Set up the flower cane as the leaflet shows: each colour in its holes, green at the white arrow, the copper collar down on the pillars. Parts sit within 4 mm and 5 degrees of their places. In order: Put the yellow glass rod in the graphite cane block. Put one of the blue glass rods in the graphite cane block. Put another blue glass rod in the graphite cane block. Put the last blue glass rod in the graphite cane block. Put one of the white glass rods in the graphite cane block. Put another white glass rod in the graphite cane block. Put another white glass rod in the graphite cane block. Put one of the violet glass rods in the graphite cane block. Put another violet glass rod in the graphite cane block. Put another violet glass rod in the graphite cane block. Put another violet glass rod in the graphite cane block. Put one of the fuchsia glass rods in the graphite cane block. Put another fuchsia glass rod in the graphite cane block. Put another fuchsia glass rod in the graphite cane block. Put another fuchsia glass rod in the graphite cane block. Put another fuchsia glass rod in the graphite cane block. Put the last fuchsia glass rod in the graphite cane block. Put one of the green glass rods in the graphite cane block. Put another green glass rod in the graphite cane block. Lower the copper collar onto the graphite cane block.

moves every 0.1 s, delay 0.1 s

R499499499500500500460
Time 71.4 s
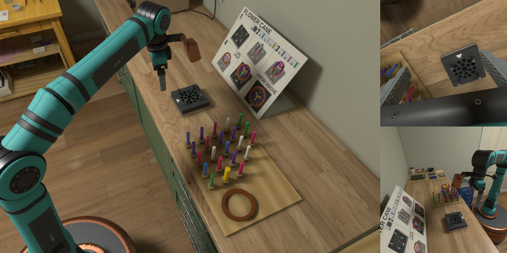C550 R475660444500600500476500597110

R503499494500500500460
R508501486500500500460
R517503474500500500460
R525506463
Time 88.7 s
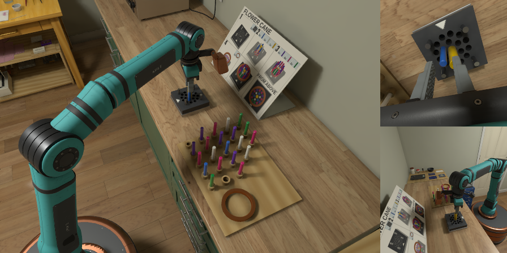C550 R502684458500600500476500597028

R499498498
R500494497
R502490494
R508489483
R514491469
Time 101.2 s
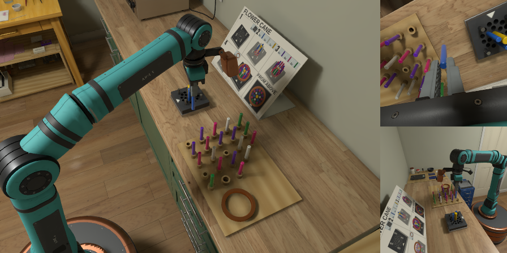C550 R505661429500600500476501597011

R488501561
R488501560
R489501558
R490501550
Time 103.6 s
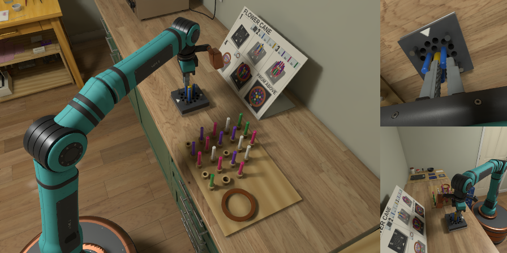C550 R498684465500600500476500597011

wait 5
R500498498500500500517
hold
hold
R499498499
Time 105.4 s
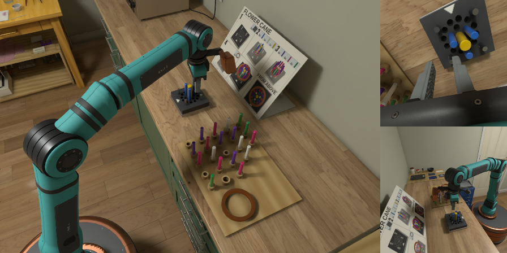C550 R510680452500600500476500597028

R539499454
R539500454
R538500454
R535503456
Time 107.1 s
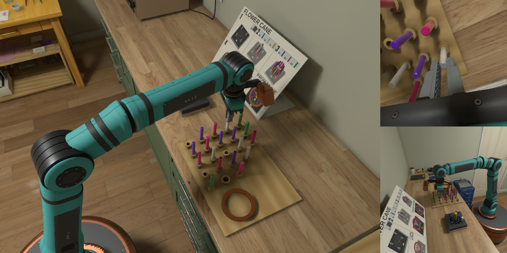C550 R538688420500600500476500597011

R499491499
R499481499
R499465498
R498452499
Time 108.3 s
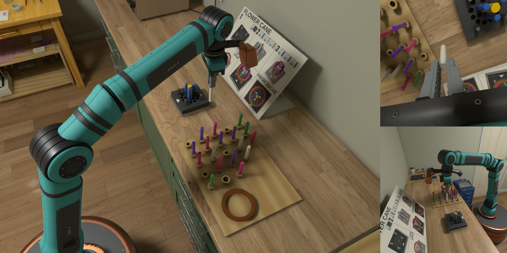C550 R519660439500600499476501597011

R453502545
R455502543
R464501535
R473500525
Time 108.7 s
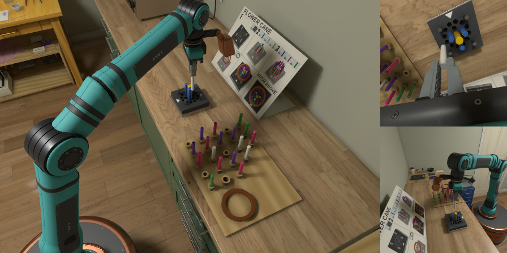C550 R503662455500600499476501597011

R485499513
hold
hold
hold
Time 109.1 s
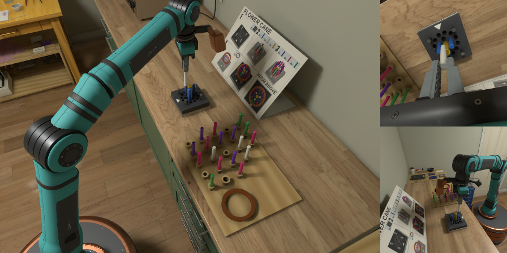C550 R498662460500600500476500597011

R500509499
R499521499
R499534499
R499538498
R499533498
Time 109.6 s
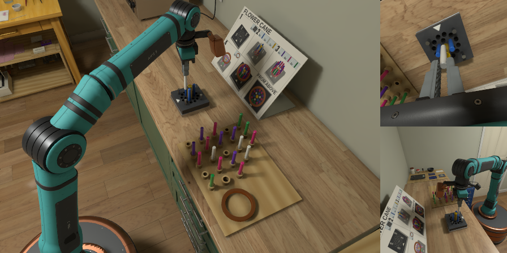C550 R498669461500600500476500597011

R500524499
R499516499
R499512499
R499512499
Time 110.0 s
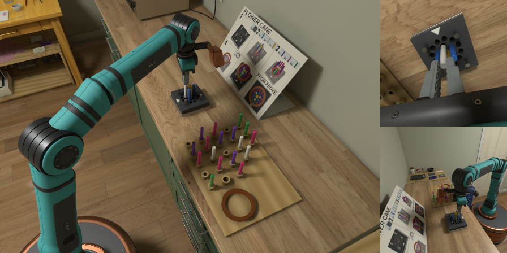C550 R498679461500600500476500597011

R499511499
R500508499
hold
hold
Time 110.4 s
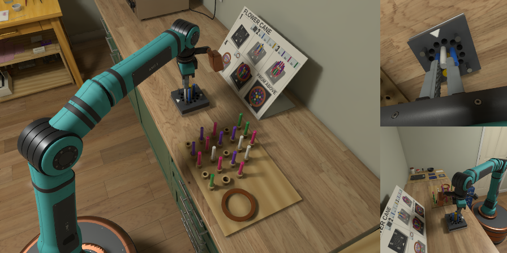C550 R498683461500600500476500597011

hold
R499499499501500500517
hold
hold
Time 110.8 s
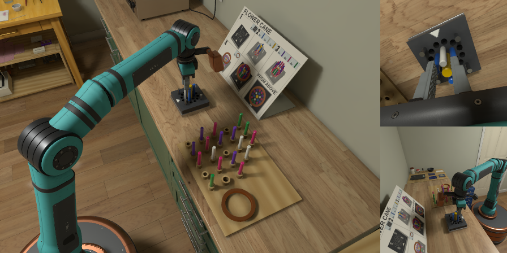C550 R498684461500600500476500597028

R499498498
R500496497
R500491496
R504489487
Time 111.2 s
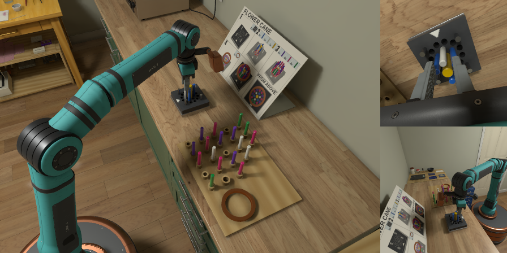C550 R498684460500600500476500597028

R508489473
R514492457
R517494446
R519497440
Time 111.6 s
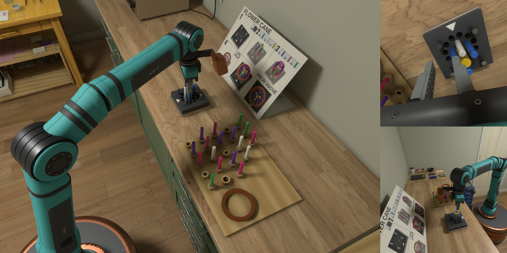C550 R501681450500600501476499597028

R520498437
R520499436
R520499436499500499500
R520499436
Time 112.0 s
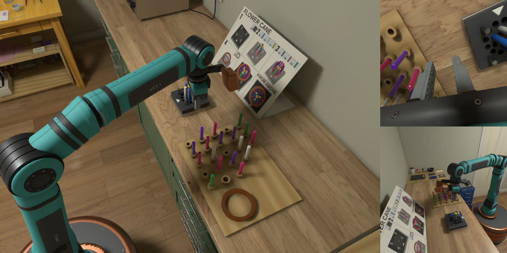C550 R509680428499600501476499597028

R520498437
R521499437
R521500437
R519503441
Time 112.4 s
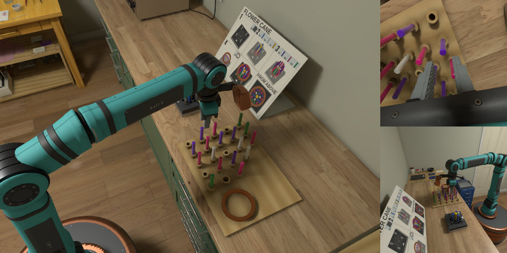C550 R517681406500600501476499597028

R516508448
R512513461
R507517476
R503515488
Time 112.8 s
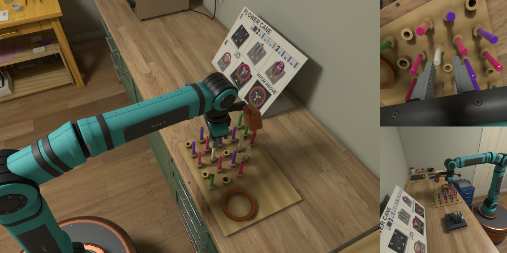C550 R522684388500600501476499597028

R500509496
hold
hold
hold
hold
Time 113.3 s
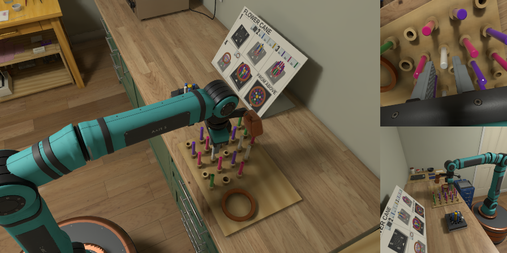C550 R523687387500600500476500597028

hold
R500499500
hold
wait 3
R499499499500500500472
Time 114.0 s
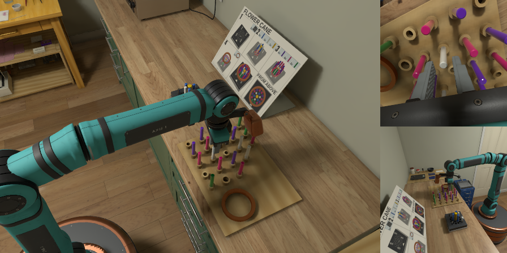C550 R523688387500600500476500597028

hold
hold
hold
R499495500
R499488500
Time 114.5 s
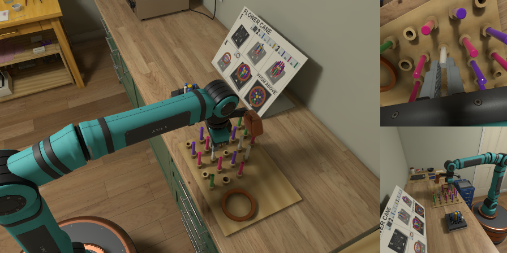C550 R523688387500600500476500597011

R499476500
R499462499
R498450502
R497443508
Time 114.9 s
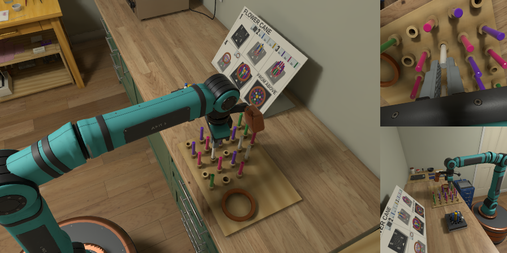C550 R523681387500600500476500597011

R494448521
R491460537
R487476551
R486490559
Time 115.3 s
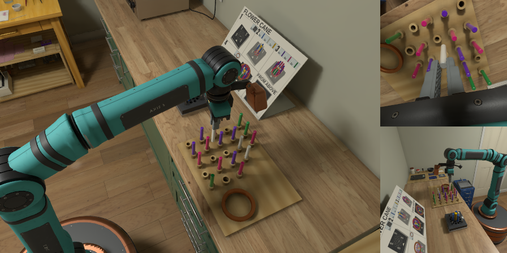C550 R521662394501600500476500597011

R485498561
R485502561
R485502561
R485502561
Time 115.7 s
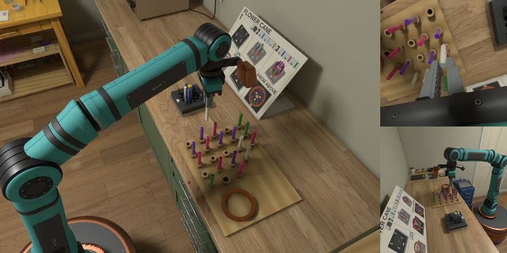C550 R517660412500600499475501597011

R485501561
R485501561
R485501559
R485502558
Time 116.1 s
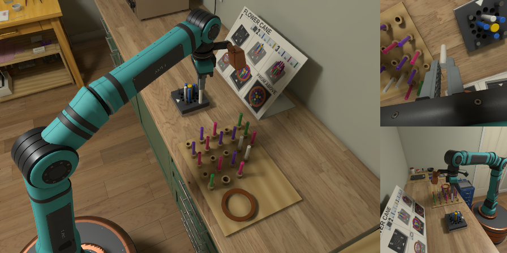C550 R511661438501600499476501597011

R487501550
R490501539
R493499524
R496499511
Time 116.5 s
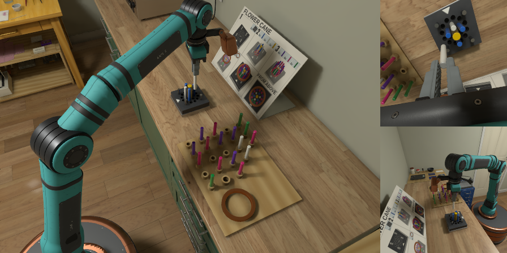C550 R507662457500600499476501597011

hold
hold
hold
hold
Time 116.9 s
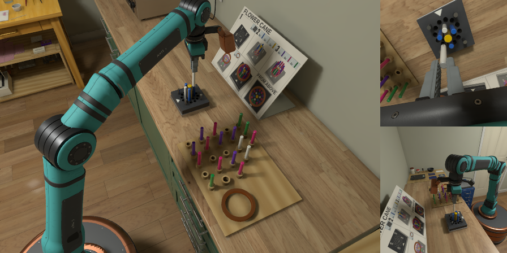C550 R506662460500600500476500597011

hold
R499498498
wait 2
R499510498
R500522498
R500534498
R499537498
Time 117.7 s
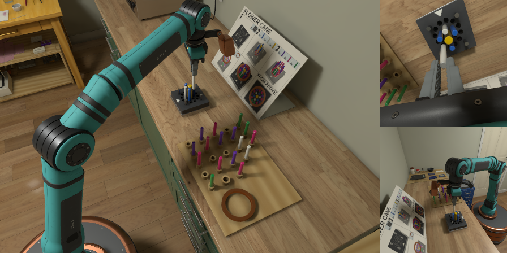C550 R506667460500600500476500597011

R499532499
R499524499
R499515499
R499511499
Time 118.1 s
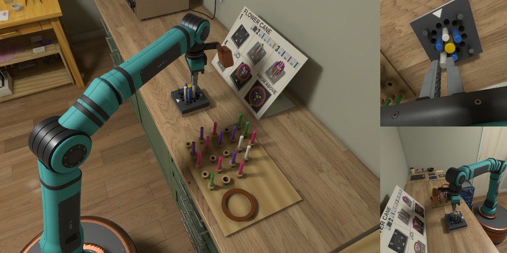C550 R506678460500600500476500597011

R499511499
R500511499
R499508498
hold
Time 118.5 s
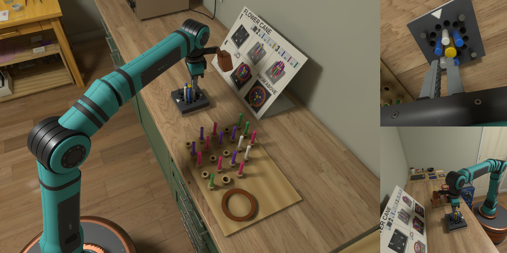C550 R506683460500600500476500597011

hold
hold
R500498499500500500517
hold
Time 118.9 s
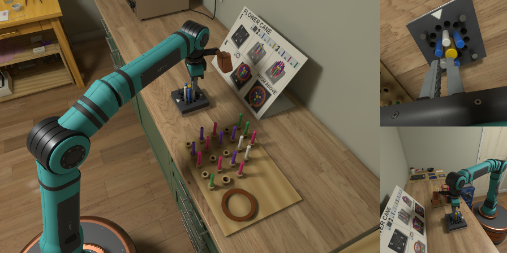C550 R506684459500600500476500597011

hold
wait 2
R500495497
R502491493
R510489482
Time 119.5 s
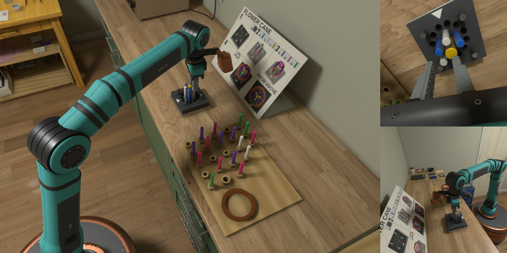C550 R506683459500600500476500597028

R518490471
R526493459
R531495452
R534497448
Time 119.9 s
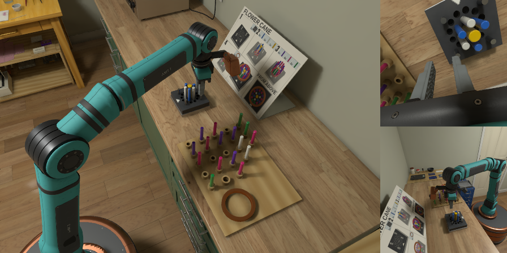C550 R513681449500600500476500597028

R535499447
R534499447
R534499447
R534498447
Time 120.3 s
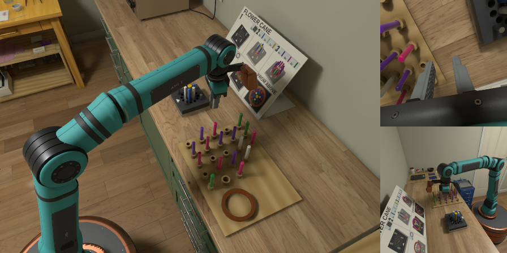C550 R526681430500600500476500597028

R535499447
R534500447
R534502449
R530506454
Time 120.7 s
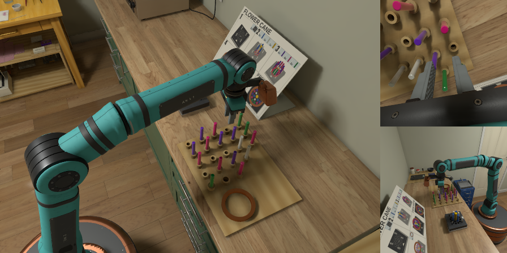C550 R539681412500600500476500597028

R525510462
R516515474
R508516485
R502512494
